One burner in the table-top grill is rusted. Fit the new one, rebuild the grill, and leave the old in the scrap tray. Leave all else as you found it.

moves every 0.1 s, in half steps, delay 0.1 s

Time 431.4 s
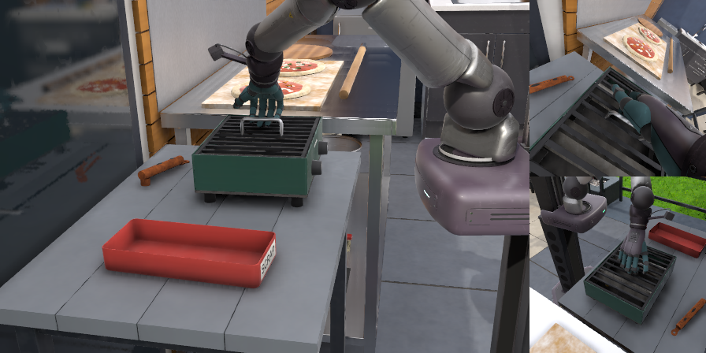C522 R488602569483598494512508599000t564596580i523580604m505586612r487579606l468568591e529516470

R503452503
hold
hold
R502496501
hold
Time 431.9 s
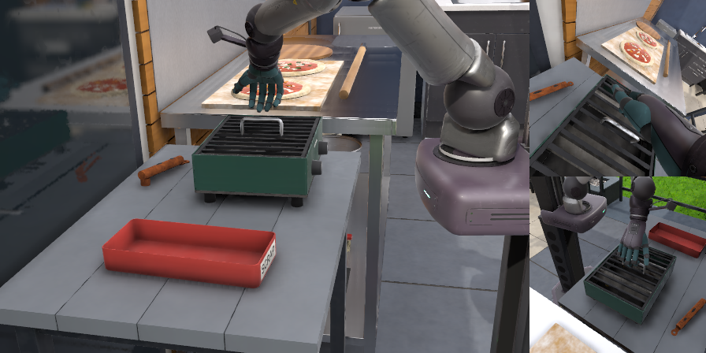C522 R488595570483598494512508599000t564596580i523580604m505584611r487578606l468568591e532514469

hold
Ri500500501
Rt507491506i500503507m500501502r500499500
Rt512464523i500511516m500506506r500489496l501496498
Rt497433539i500520518m501510509r501473485l503485492
Rt460413538i501520511m501517511r503466473l507476482
Rt446426522i500510504m501516508r503475469l508477475
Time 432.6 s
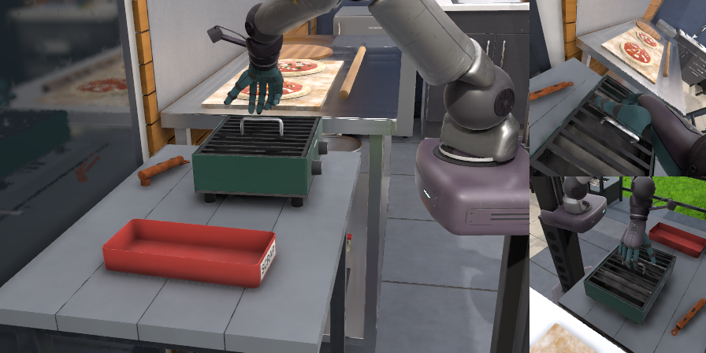C522 R488595570483598494512508599030t572550610i523598623m505593619r487559596l471558587e532513469

Rt457454505l508487479
Rt480479497i500502500l505495487
Rt490492498r501499494l502499495
Rt493497499l501499497
Rr500500498
